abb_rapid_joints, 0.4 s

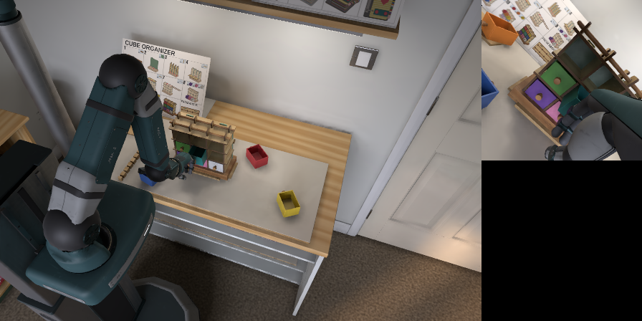R joints -83 43 138 -46 -5, 99 433 101, 7 14 -99, 5 99 15, 12, tips 15 33 124, 21 60 126, 4 60 125. Torso joints 758. Base. Camera 519 -252 1108, -19 62 -76, 94 33 3
MoveAbsJ [-83.2,42.6,137.8,-45.9,-4.8], vmax, fine, tool0;
g_MoveTo 12.5;
Set_thumb [15.2,32.6,124.4];
Set_index [20.8,60.4,125.5];
Set_middle [4.1,59.7,125.0];
Set_torso [757.5];
Set_base [0.0,0.0,0.0];

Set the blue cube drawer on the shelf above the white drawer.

MoveAbsJ [-83.7,43.2,133.8,-45.9,-4.3], vmax, fine, tool0;
g_MoveTo 13.7;
Set_thumb [15.3,32.5,124.4];
Set_middle [4.1,60.9,125.8];
Set_base [-0.2,0.0,0.0];
